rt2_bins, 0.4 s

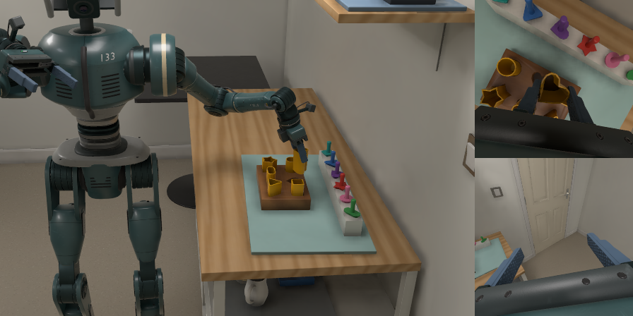R 446 -26 1347, 61 72 -32, 79 -57 23, 110. L 75 636 966, -7 34 -94, 98 21 1, 44. Base. Camera 1718 244 1797, -89 10 -45, 10 99 2

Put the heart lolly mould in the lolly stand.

0 128 128 128 128 128 128 0 115 125 113 129 129 187 163 128 128 128
